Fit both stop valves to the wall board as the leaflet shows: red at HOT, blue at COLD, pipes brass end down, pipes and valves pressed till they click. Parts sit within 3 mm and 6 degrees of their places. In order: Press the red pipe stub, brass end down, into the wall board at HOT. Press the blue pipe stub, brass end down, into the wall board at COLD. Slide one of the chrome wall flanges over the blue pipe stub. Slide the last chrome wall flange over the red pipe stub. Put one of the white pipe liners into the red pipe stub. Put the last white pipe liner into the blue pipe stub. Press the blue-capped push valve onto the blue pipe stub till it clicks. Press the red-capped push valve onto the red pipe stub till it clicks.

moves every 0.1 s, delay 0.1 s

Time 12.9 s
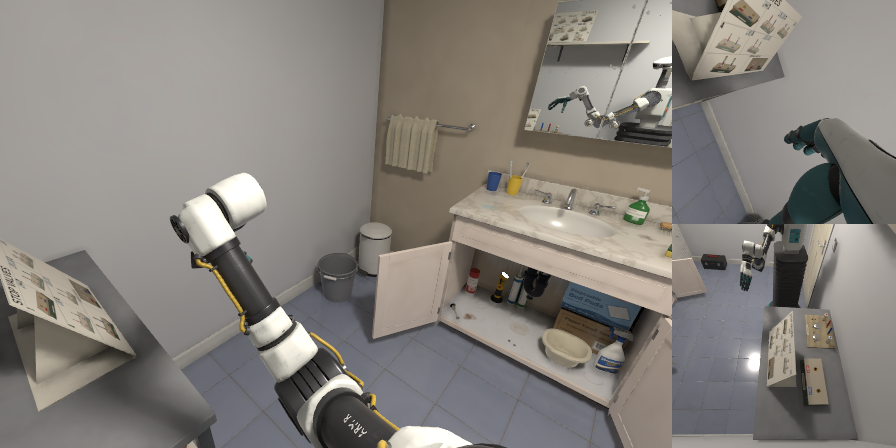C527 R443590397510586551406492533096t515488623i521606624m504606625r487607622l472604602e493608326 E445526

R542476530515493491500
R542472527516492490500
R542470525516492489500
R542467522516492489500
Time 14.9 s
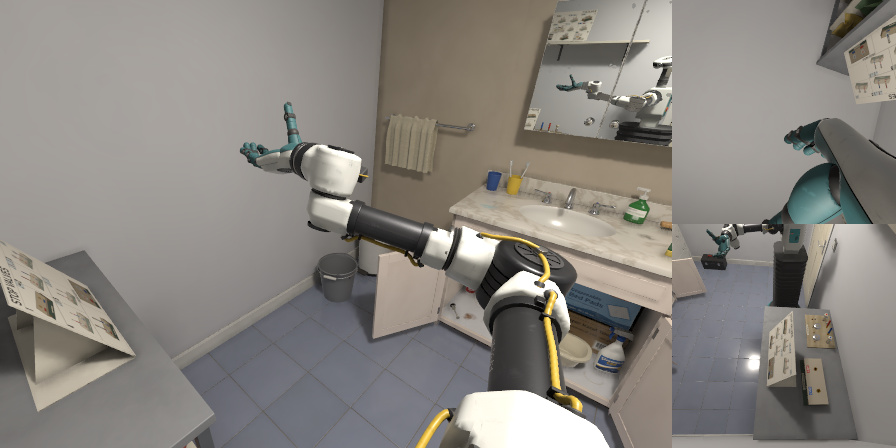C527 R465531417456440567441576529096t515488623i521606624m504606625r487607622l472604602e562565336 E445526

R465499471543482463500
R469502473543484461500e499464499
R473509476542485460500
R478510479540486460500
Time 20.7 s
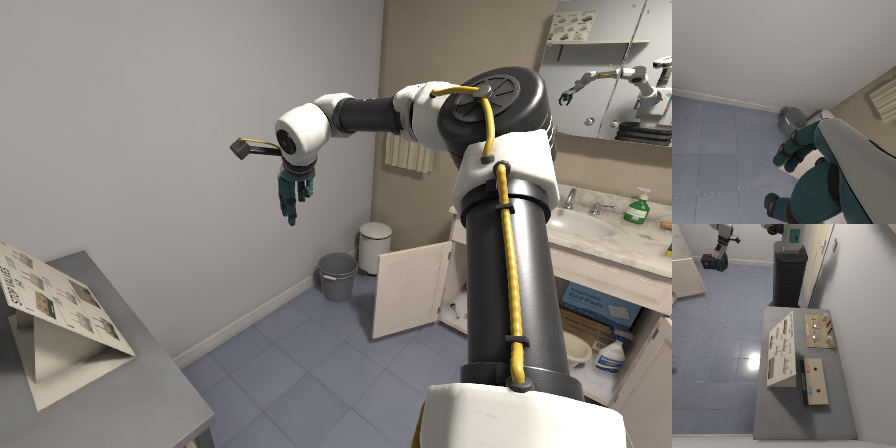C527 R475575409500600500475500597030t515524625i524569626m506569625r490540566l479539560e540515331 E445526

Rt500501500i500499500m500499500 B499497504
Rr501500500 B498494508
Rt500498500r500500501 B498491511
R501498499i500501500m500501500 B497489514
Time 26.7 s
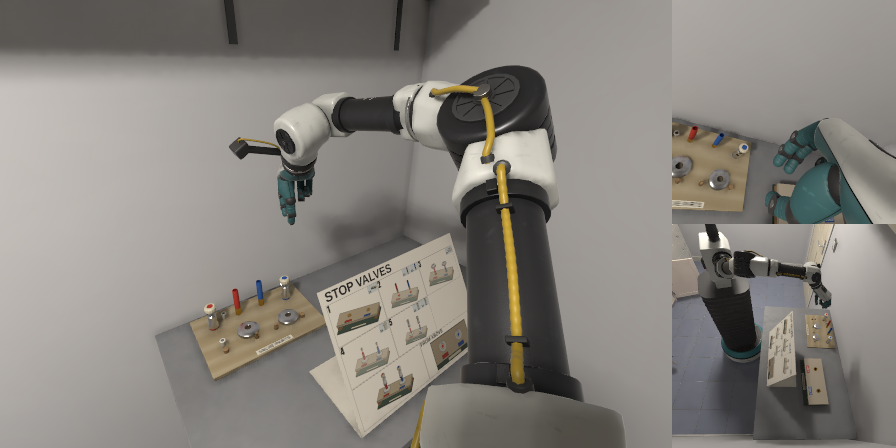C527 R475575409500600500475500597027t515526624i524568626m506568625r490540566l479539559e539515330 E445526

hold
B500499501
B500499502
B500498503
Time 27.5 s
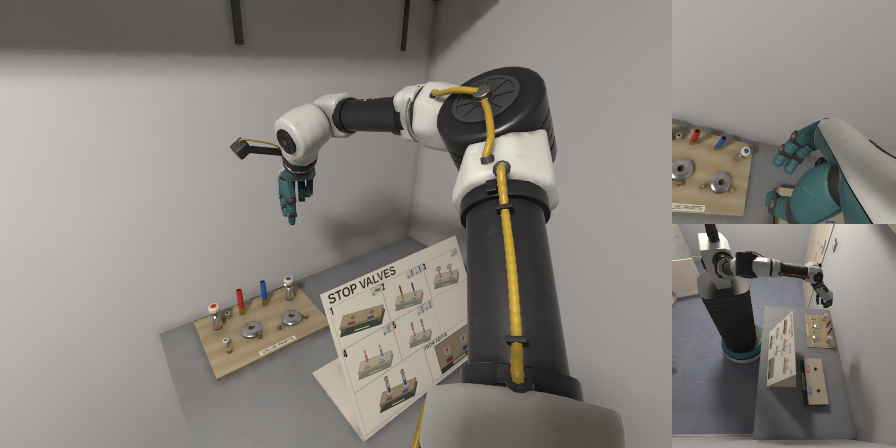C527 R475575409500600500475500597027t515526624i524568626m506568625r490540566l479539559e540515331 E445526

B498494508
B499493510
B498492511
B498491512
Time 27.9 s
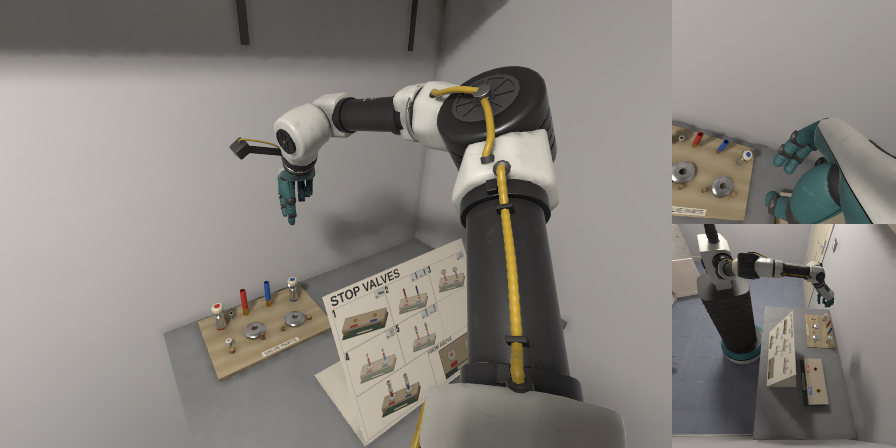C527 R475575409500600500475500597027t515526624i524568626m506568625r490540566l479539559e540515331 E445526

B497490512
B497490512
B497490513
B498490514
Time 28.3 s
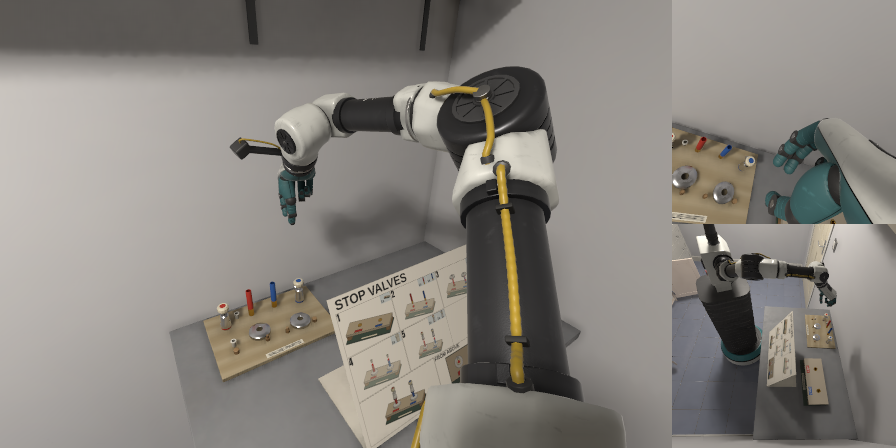C527 R475575409500600500475500597027t515526624i524568626m506568625r490540566l479539559e540515331 E445526

B498489514
B497489514
B497489514
B497489514
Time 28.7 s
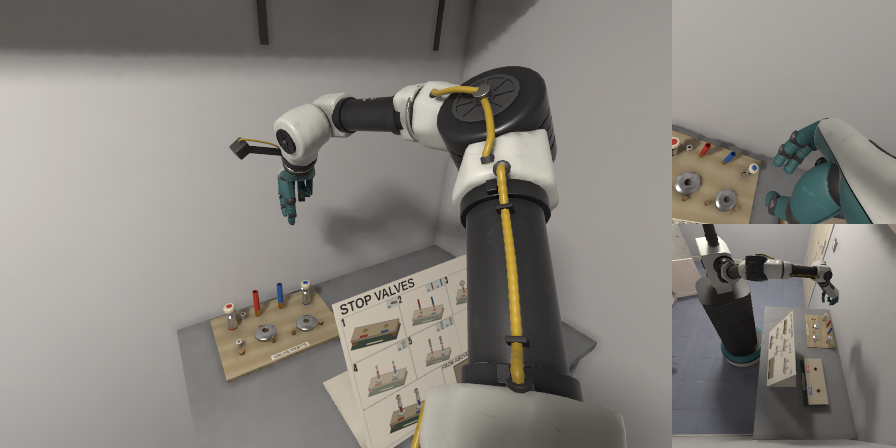C527 R475575409500600500475500597027t515526624i524568626m506568625r490540566l479539559e540515330 E445526

B497489514
B497489514
B498490513
B498490513
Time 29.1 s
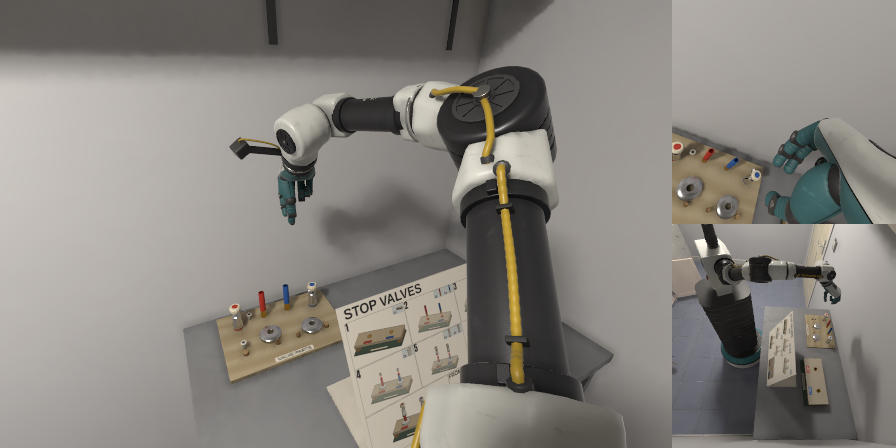C527 R475575409500600500475500597027t515526624i524568626m506568625r490540566l479539559e540515331 E445526

B498491513
B497491512
B498491511
B498492510
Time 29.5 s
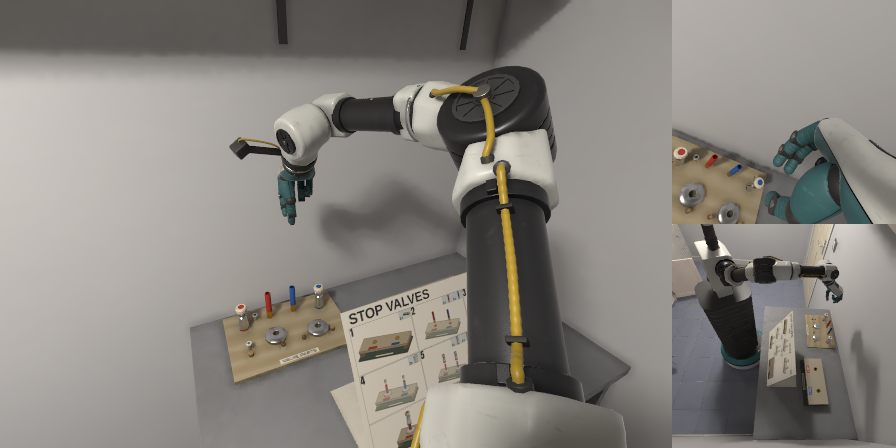C527 R475575409500600500475500597027t515526624i524568626m506568625r490540566l479539559e540515331 E445526

B498493509
B498494508
B499494507
B499495506
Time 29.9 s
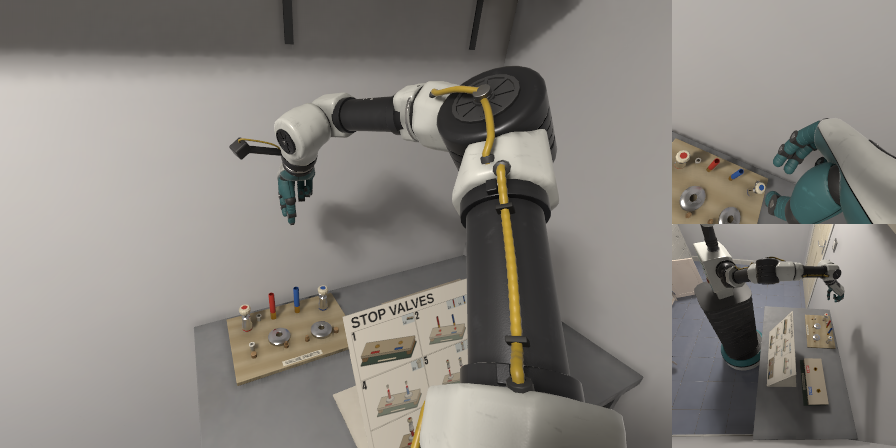C527 R475575409500600500475500597027t515526624i524568626m506568625r490540566l479539559e540515331 E445526

B499496505
B499497504
B499498503
hold
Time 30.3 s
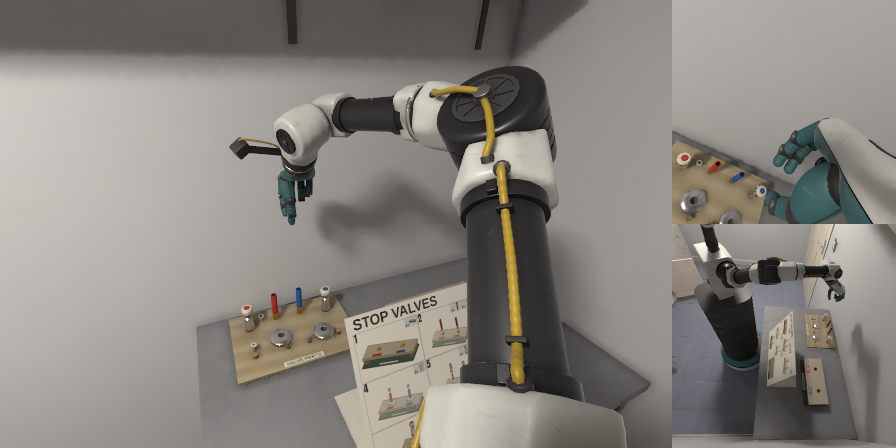C527 R475575409500600500475500597027t515526624i524568626m506568625r490540566l479539559e540515331 E445526

hold
hold
hold
hold
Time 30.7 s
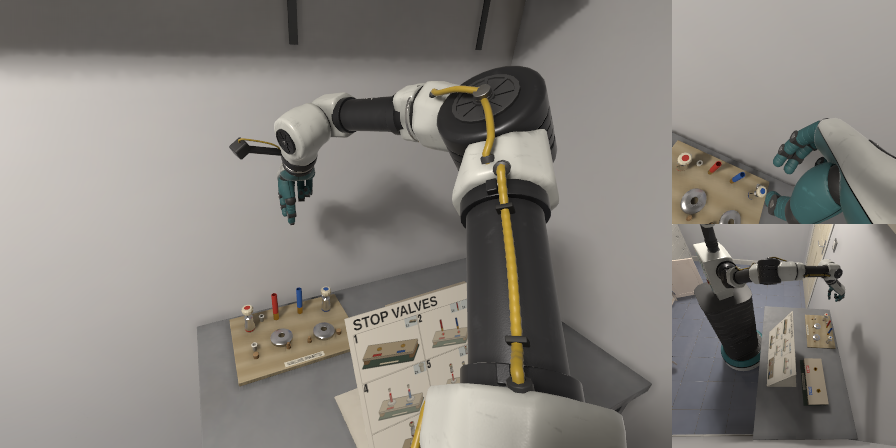C527 R475575409500600500475500597027t515526624i524568626m506568625r490540566l479539559e540515331 E445526

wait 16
R500501498
R500507498e501511502
R500515499e500520502
R500524499e500528503
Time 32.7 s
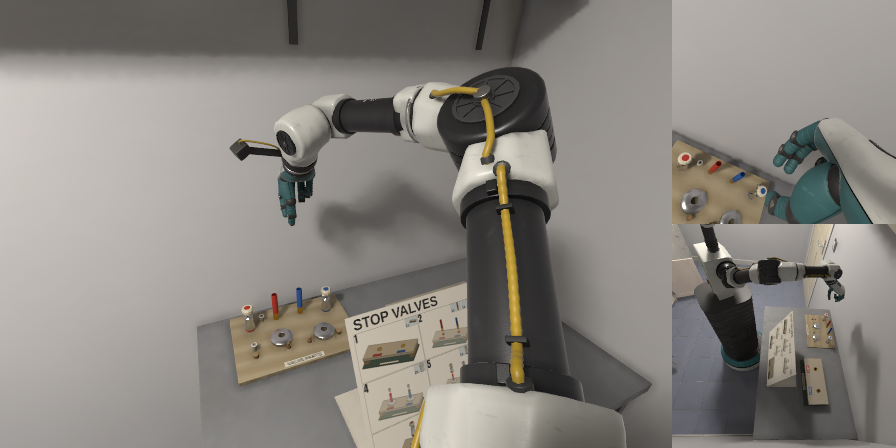C527 R475575409500600500475500597027t515526624i524568626m506568625r490540566l479539559e540515331 E445526

R499528499e501530504
R499526499e501528503
R500522498e501527503
R500519498e501526502
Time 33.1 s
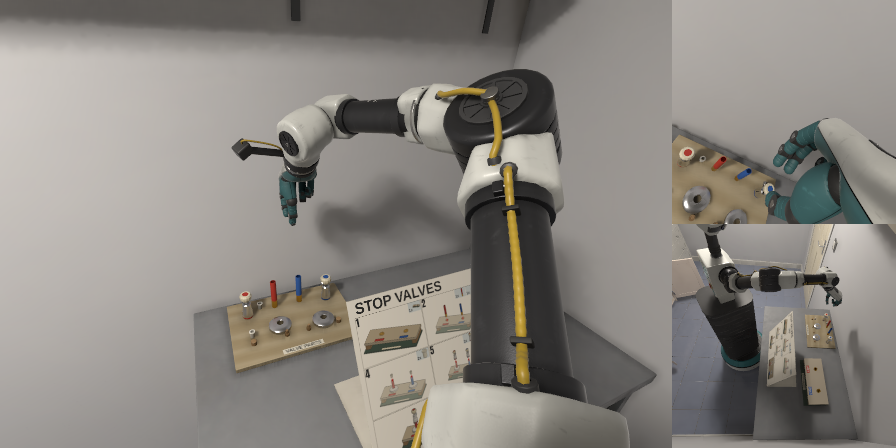C527 R477577408500600500475500597027t515526624i524568626m506568625r490540566l479539559e542516331 E445526

R500520498e502527503
R500521498e501527503
R501520498e502527503
R501519498e502526503
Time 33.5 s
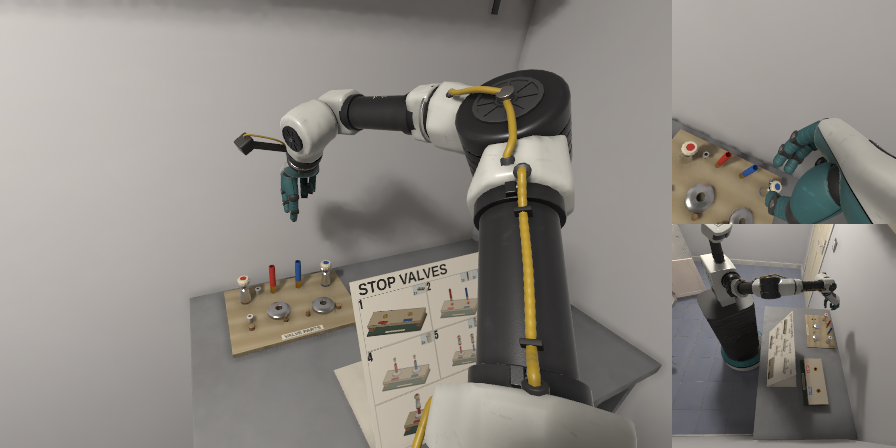C528 R479576406500600500475500597027t515526624i524568626m506568625r490540566l479539559e545516330 E445526

R501517498e503526502
R500510498e502524501
R501503497
hold
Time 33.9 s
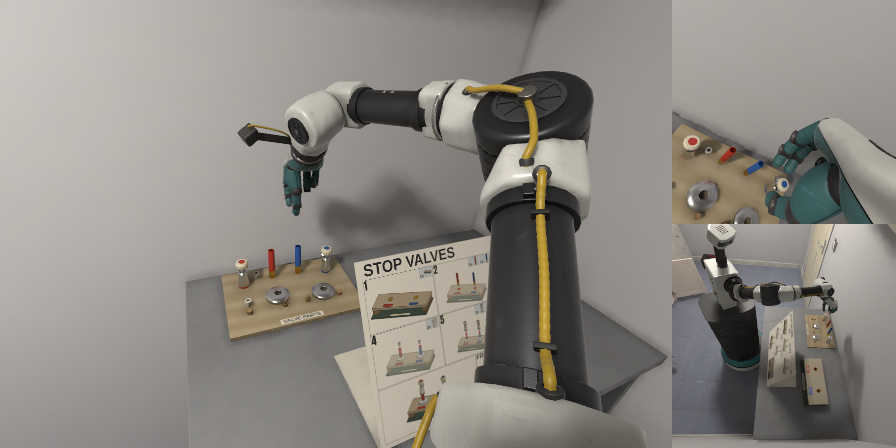C529 R483574404500600500475500597027t515526624i524568626m506568625r490540566l479539559e549516328 E445526

hold
hold
R500500499
hold
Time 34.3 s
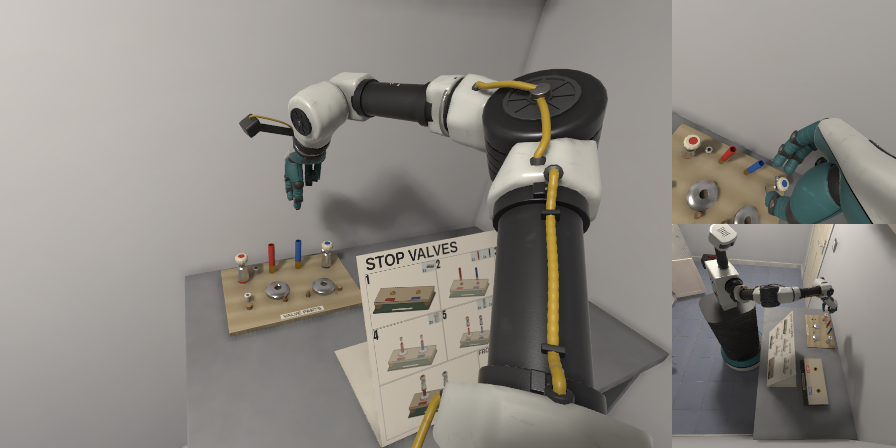C529 R483572404500600500475500597027t515526624i524568626m506568625r490540566l479539559e550516327 E445526

R496506502
R491516507500502500500
R484529514500503500500
R479538519500504500500
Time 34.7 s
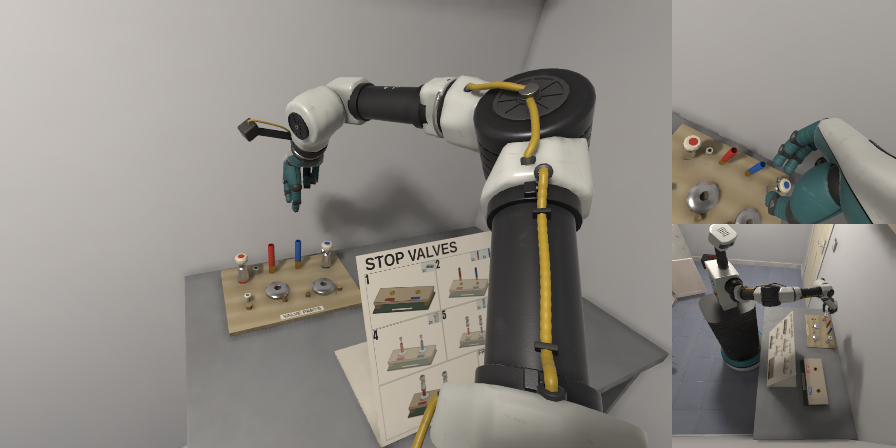C529 R482575405500600500476500597027t515526624i524568626m506568625r490540566l479539559e547516328 E445526

R477545521500504500500
R476548522500505500500
R477546520501505500500
R479541517501505500500
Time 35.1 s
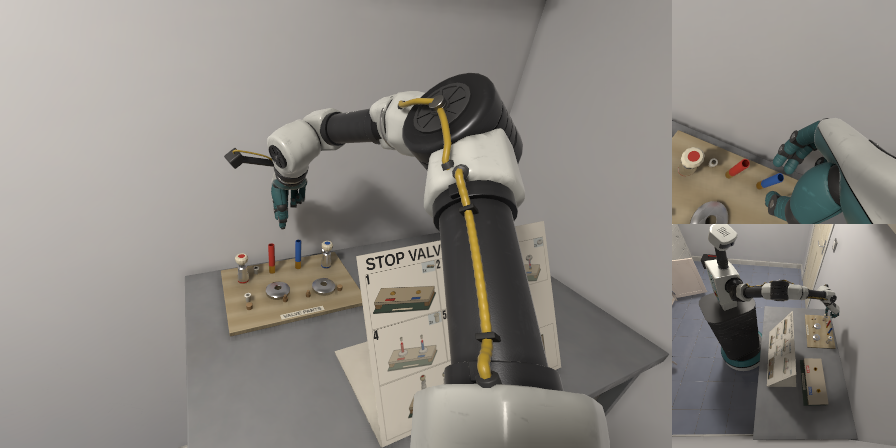C529 R474592413500600499481501598027t515526624i524568626m506568625r490540566l479539559e531519334 E445526

R484532512
R491523507501502501500
R496513502
hold
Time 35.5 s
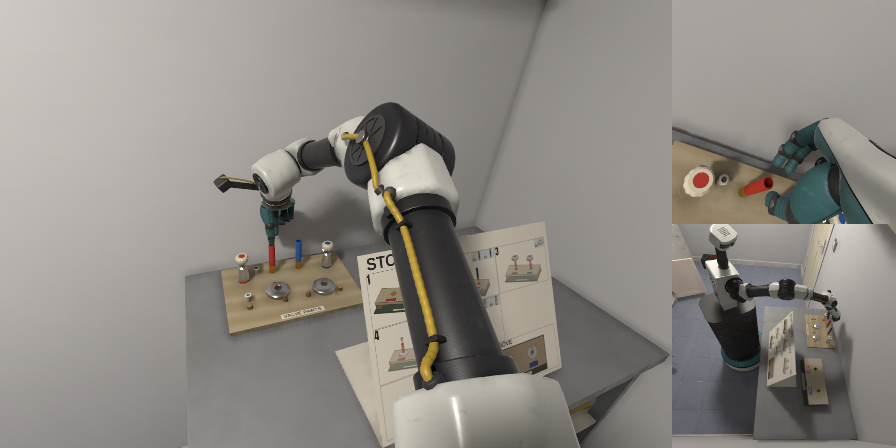C529 R468606419501600499486501599027t515526624i524568626m506568625r490540566l479539559e519527337 E445526

hold
hold
R501510497
R501520497
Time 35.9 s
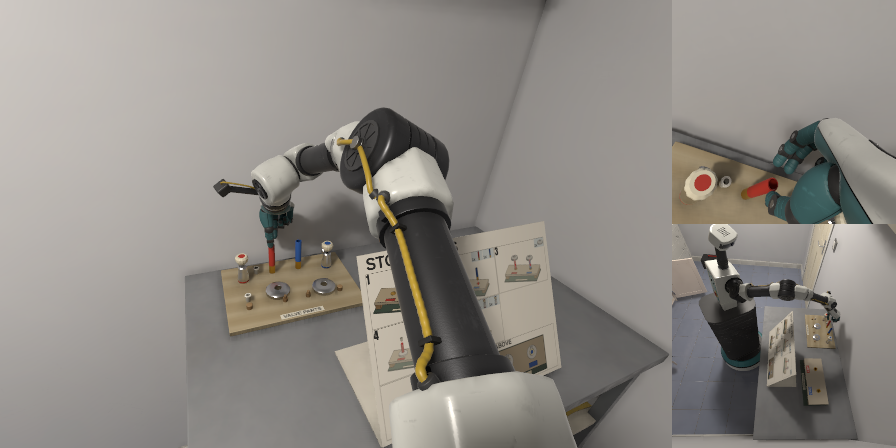C529 R467608420500600500486500599027t515526624i524568626m506568625r490540566l479539559e518528338 E445526

R501523497
R501516498500501500500
hold
R501501497
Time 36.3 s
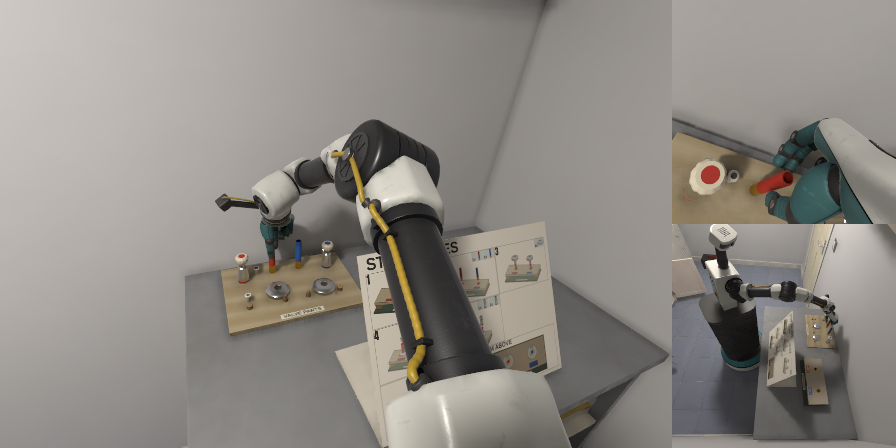C529 R467616419500600500487500599027t515526624i524568626m506568625r490540566l479539559e516531338 E445526

hold
hold
hold
Rt500504500i500494500m500495500
hold
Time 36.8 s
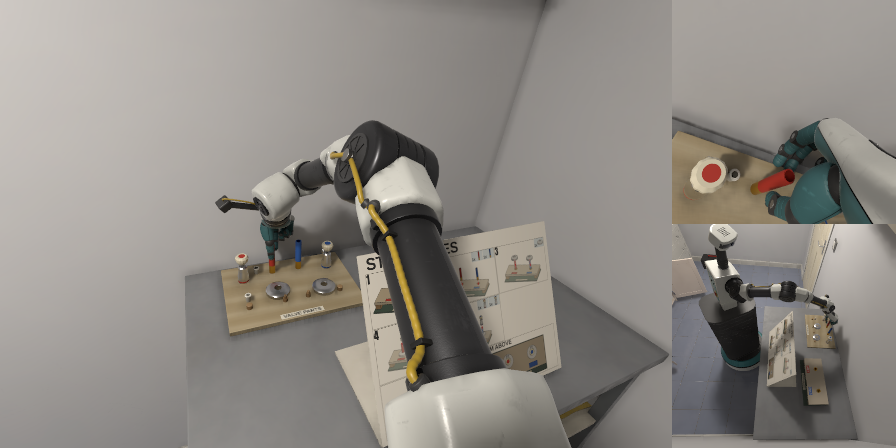C529 R467616419500600500487500599026t515526624i524568626m506568625r490540566l479539559e516531339 E445526

R500498498t500504500i500494500m500495500
Rt500504500i500494500m500495500
Ri500494500m500495500
Rt500503501i500494500m500495500
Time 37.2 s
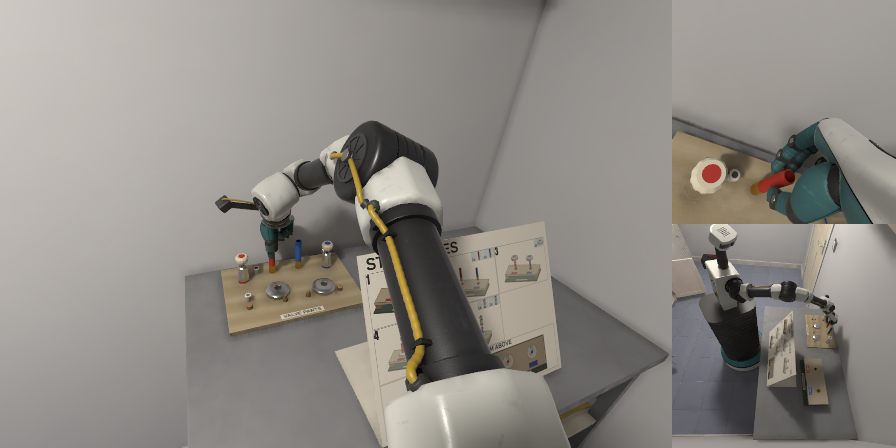C529 R467616419500600500487500599013t515531624i524559626m506561625r490540566l479539559e516531339 E445526

Rt500504501i500493500m500495500
Rt500499500i500499500m500495500
Rt500505498i499497498m500498499r500500499
Rt501511497i499496498m500498498r500500498l500500499
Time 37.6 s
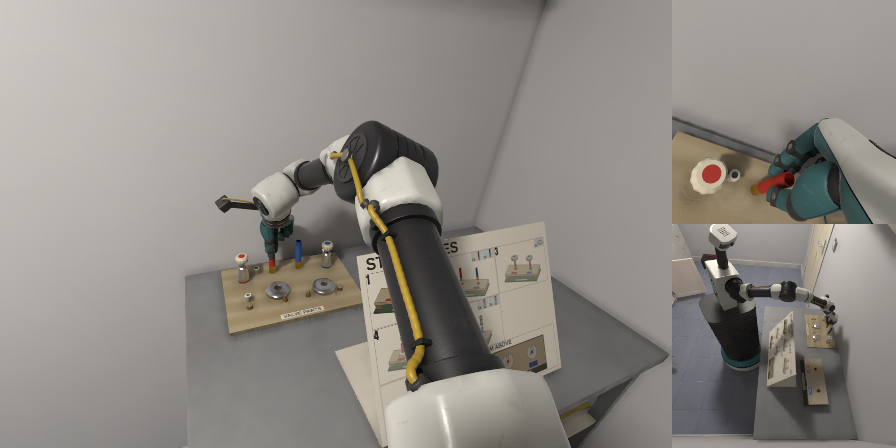C529 R467616419500600500487500599010t515531625i524555626m506556626r490540566l479539559e516531339 E445526

Rt501514496i499495498m500497498r500500497l501500497
Rt501512496r500500497
Ri498493498m500494497r500500497l501501497
Rt500510497r500500497
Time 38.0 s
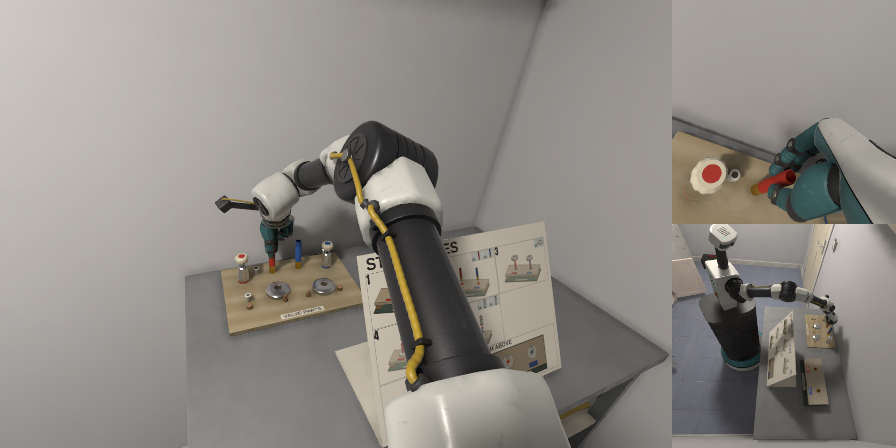C529 R467616419500600500487500599007t516534624i524555626m506558626r490540563l479539556e516532339 E445526

Rr500500497l500500498
Rt500511497r500500497l500500498
Rt501512497l500500498
Rr500501497l500501498
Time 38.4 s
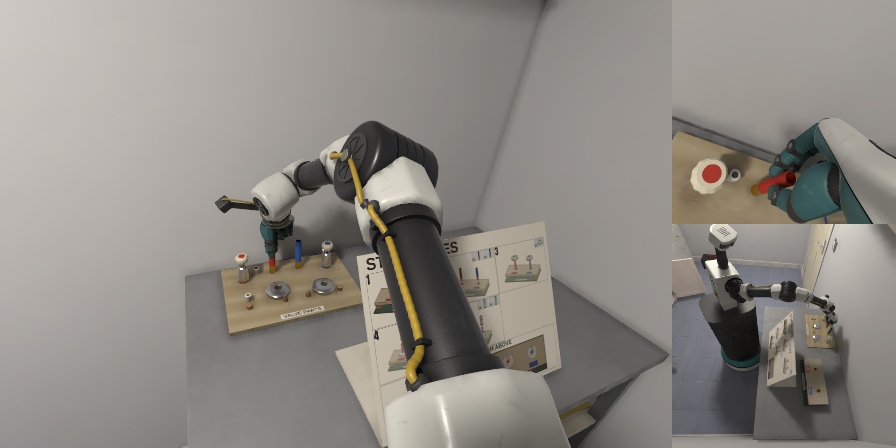C529 R467616419500600500487500599007t515533624i524554626m507557625r490540559l479540554e516532339 E445526

Rt501513496m499494497l500501498
R501498498
Rr500501499l500501499
hold
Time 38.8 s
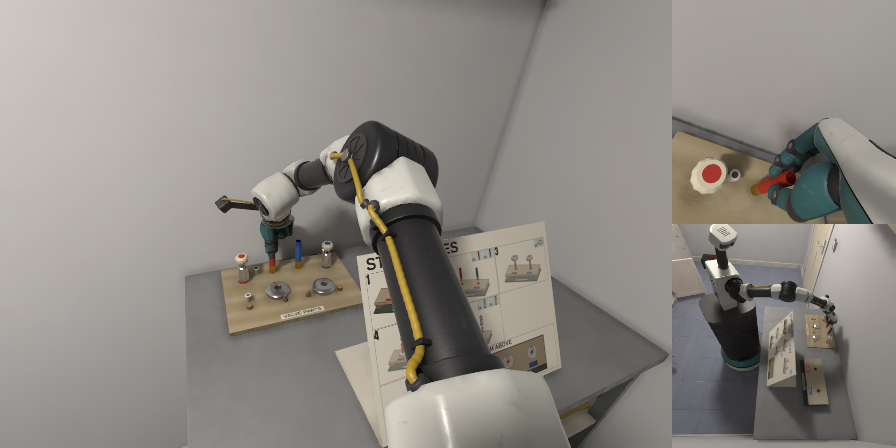C529 R467616419500600500487500599007t515534624i524554626m506557625r490541557l478541551e516532339 E445526

hold
R501489498r499502499
R503480498
R513473495499505501500
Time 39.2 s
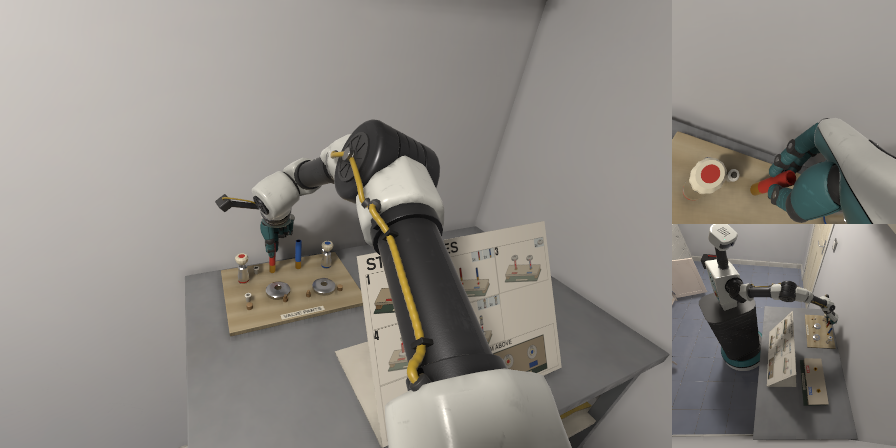C529 R467614419500600500487500599007t515534624i524554626m506557625r490542556l478542551e516531338 E445526

R526474491499511501500
R538478489499516502500
R544482490500518503500
R549486494499520502500
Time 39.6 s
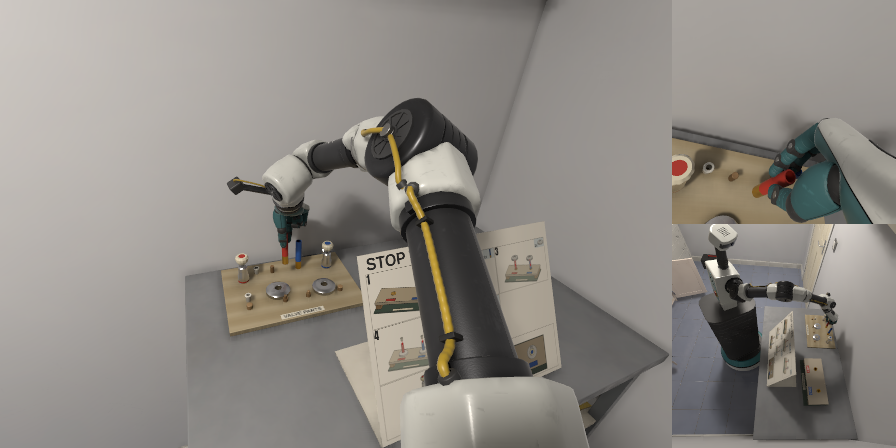C529 R478606417497600499502501600007t515534624i524554626m506557625r490543556l478542551e525525337 E445526

R553488499498520501500
R554491503496520500500
R553495503496520499500
R547498503497521497500
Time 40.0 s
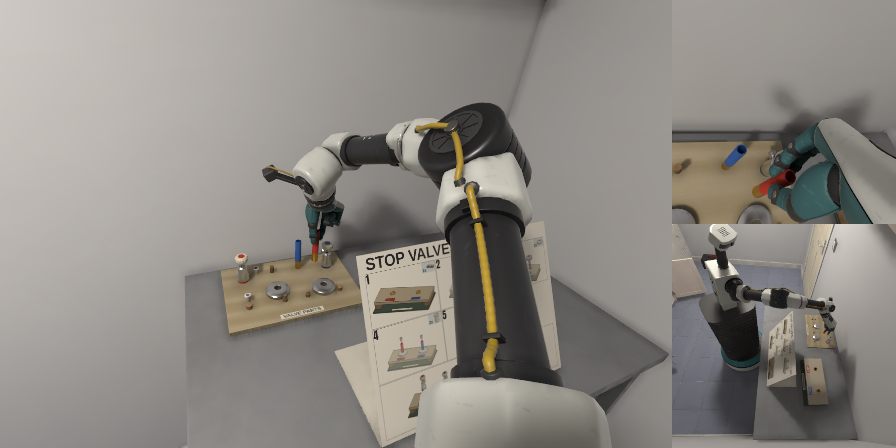C529 R497602417495600497527504596007t515534624i524554626m506557625r490543556l478542551e539525336 E445526

R541500501499521496500
R538499502501521497500
R540498502502520497500
R547497503502521498500
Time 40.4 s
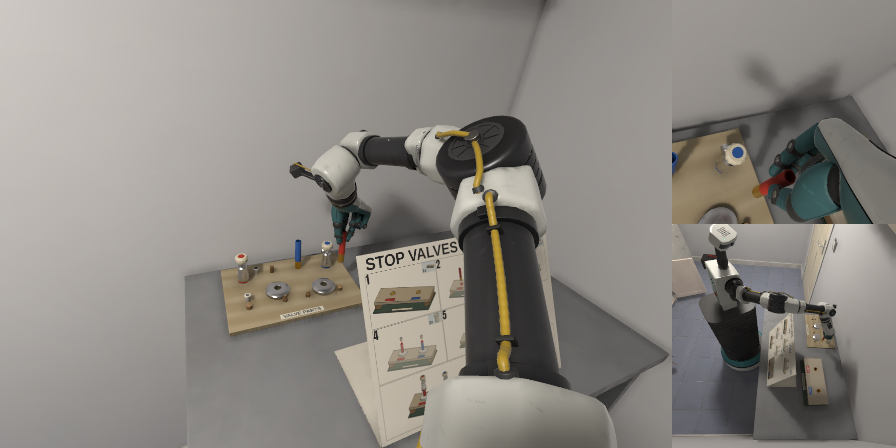C529 R513603418497600498553504585007t515534624i524554626m506557625r490543556l478542551e545528335 E445526

R551497503501521498500
R553497503499521499500
R552497503499520499500
R551496503499521498500
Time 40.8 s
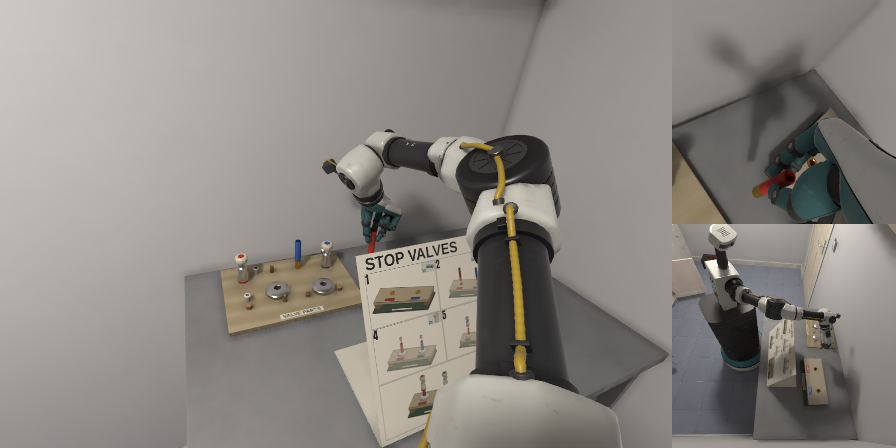C529 R532602420498600498574503567007t515534624i524554626m506557625r490543556l478542551e551533335 E445526

R551496502499521498500
R550498500499521498500
R548502498499520499500
R546503497500520498500
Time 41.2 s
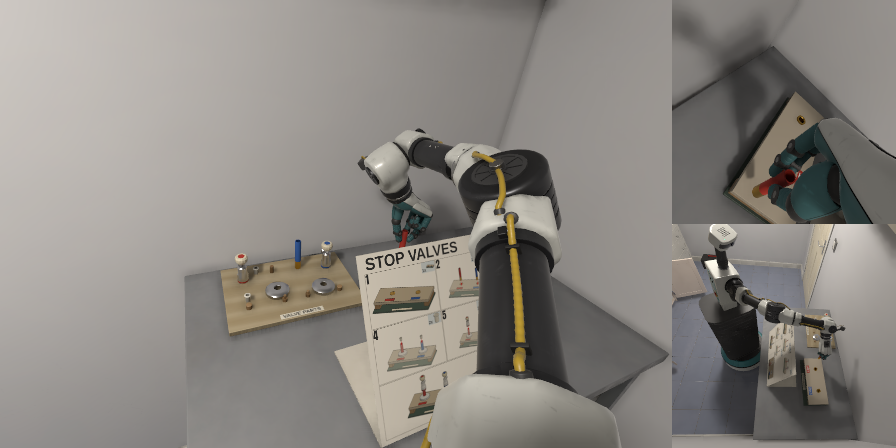C529 R551602422499600497590502544007t515534624i524554626m506557625r490543556l478542551e553537336 E445526

R543504496501519498500
R532506495501514498500
R519507495501508499500
R508503496
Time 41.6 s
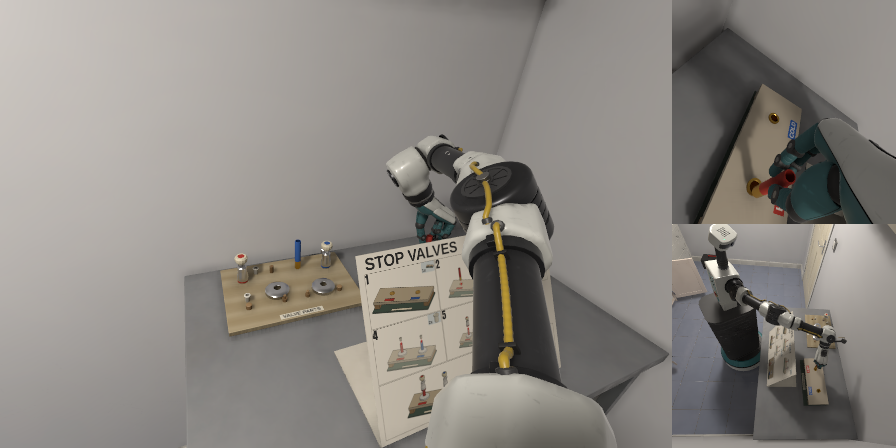C529 R566605421500600498597500523007t515534624i524554626m506557625r490543556l478542551e553541337 E445526

hold
hold
R500498497
hold
hold
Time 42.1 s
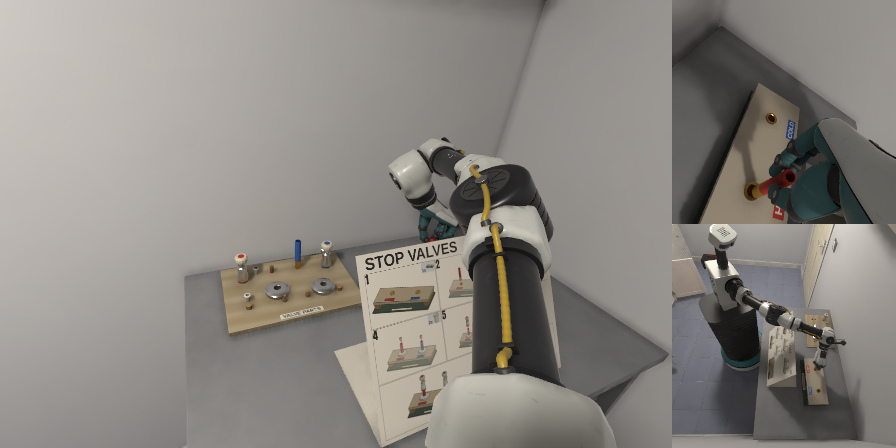C529 R567606421500600499598500522007t515534624i524554626m506557625r490543556l478542551e553542337 E445526

R501499495503500499500
R500499495506500499500
R499500496
R500501497
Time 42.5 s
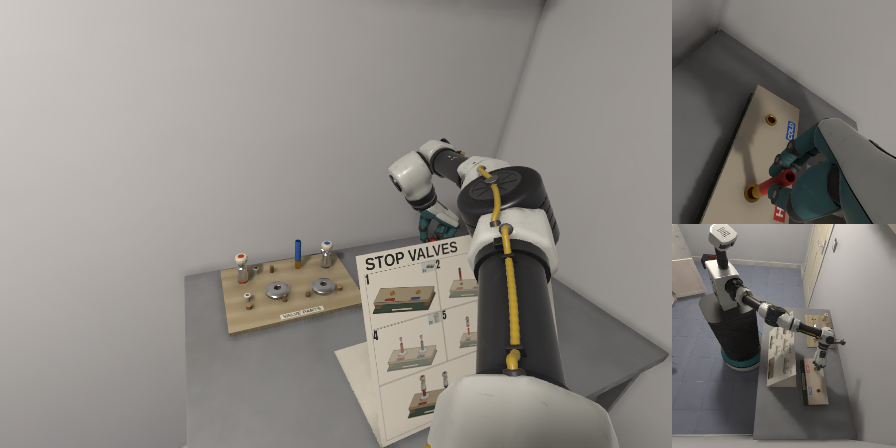C529 R568606421501600502597498522007t515534624i524554626m506557625r490543556l478542551e556542336 E445526

R500503497
R500504497
R500504496
R500505496
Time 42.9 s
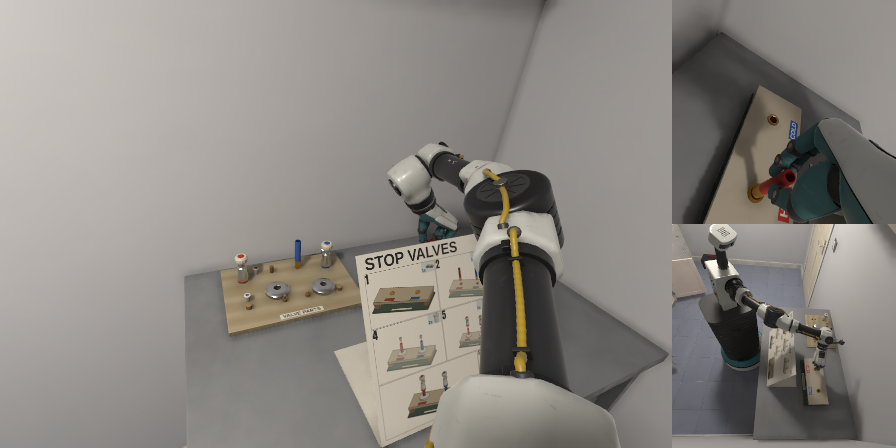C529 R567608422502600504597498522007t515534624i524554626m506557625r490543556l478542551e557543336 E445526

R500507496
R500509497
R500510497
R500510497501500500500
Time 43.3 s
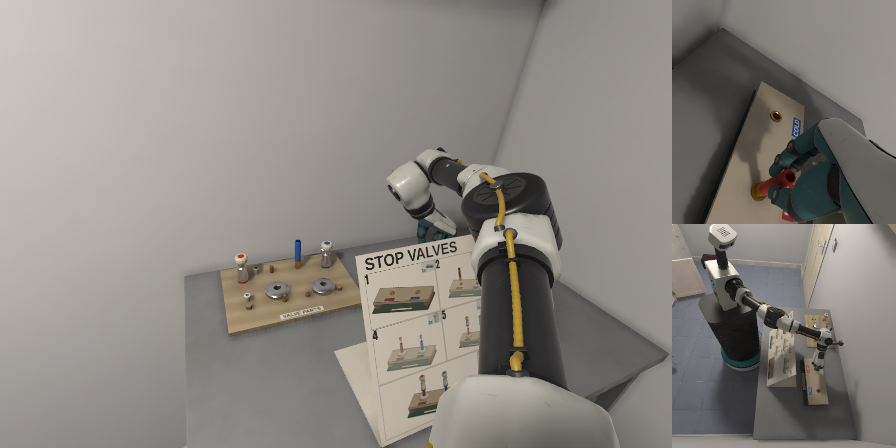C529 R567611421501600504597498522007t515534624i524554626m506557625r490543556l478542551e556544336 E445526

hold
R501501496
hold
hold
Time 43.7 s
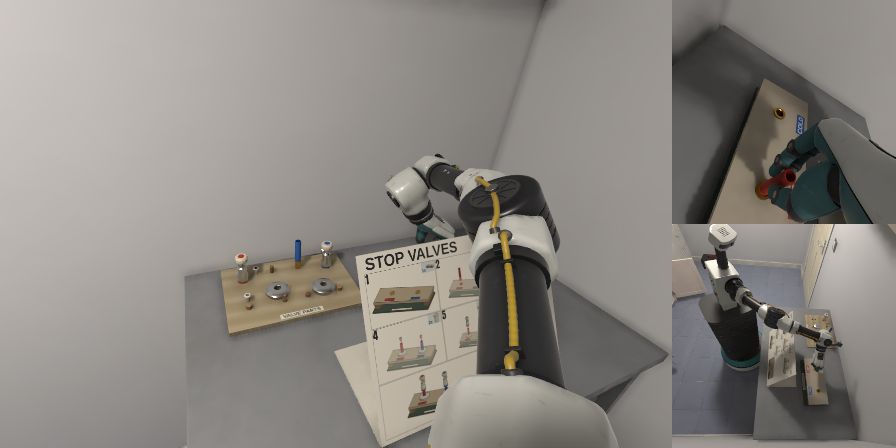C529 R567614422502600505598497522007t515534624i524554626m506557625r490543556l478542551e556545337 E445526

R500500497
R499500497t501518493i498490495m500491496r500500501
R498501497t502527489i497485493m500487494
R498503496
R499505496t502527489i496488495m499486494r500500499
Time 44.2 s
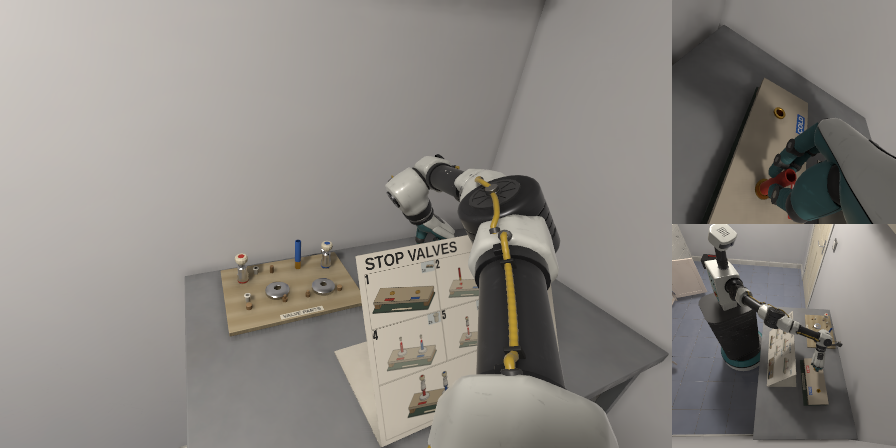C529 R567614422502600504598498522005t515534624i525552625m506557625r490543557l478542551e556545337 E445526

R499508496m498486493
R499511497
R500511497
R500510497
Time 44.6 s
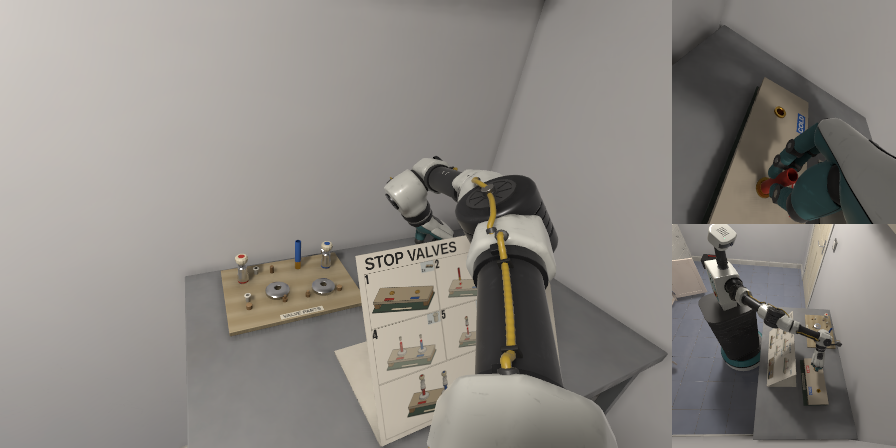C529 R567615422502600505597497522004t514536624i524552625m505557625r490543556l478542551e555545338 E445526

R500508496
R500506496
R500504496
R500502497
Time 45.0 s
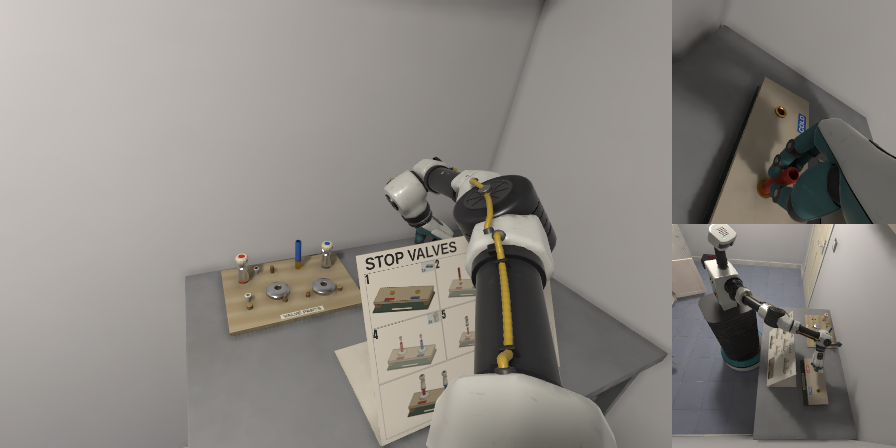C529 R567615422502600505597497522004t514536624i524552625m504557625r490543556l478542551e555545338 E445526

R500501497
hold
Rt504526489
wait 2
R500500496t502514495i498494497m501493497
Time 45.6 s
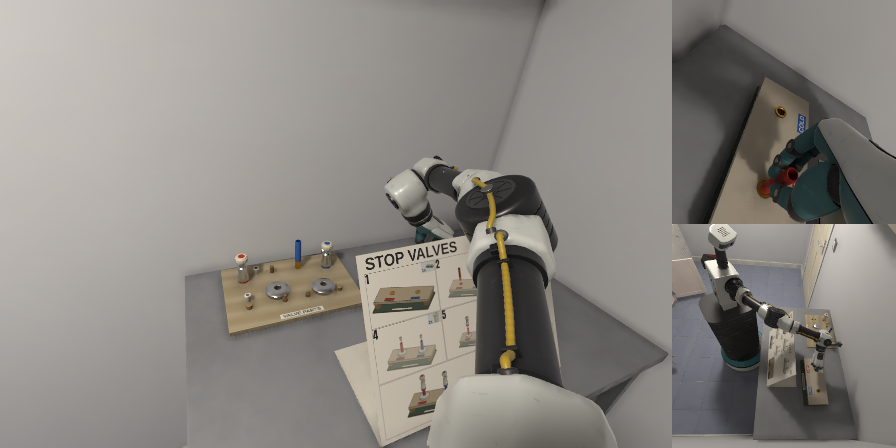C529 R567615422502600505597497522004t514536624i524552625m504557625r490543556l478542551e556545337 E445526

R500499496t499500500i500499500m500499500
Rt500498500i500502500m500502500
R500498497t500496500i500503500m499504500
R499490496t500491500i500514500m500511500r500499502l500499501
